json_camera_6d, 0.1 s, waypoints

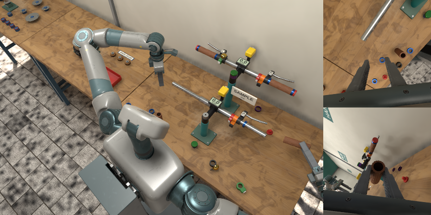R 643 175 1153, -23 -83 50, 43 37 82, 31. L -3 -146 1349, 10 57 82, 9 81 -57, 44. Base. Camera 1279, -9 -57 -82
{"right": {"position": [0.643, 0.175, 1.153], "rotation": [0.871, -0.408, -0.272, 0.431, 0.372, 0.822], "gripper": 0.031}, "left": {"position": [-0.003, -0.146, 1.349], "rotation": [0.991, -0.132, -0.024, 0.094, 0.814, -0.574], "gripper": 0.044}, "base": [0.000, 0.000, 0.000]}

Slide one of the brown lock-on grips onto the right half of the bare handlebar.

{"right": {"position": [0.624, 0.206, 1.146], "rotation": [0.936, -0.280, -0.212, 0.311, 0.379, 0.872], "gripper": 0.021}, "left": {"position": [-0.004, -0.146, 1.350], "rotation": [0.991, -0.134, -0.027, 0.094, 0.812, -0.576], "gripper": 0.044}, "base": [0.000, 0.000, 0.001]}
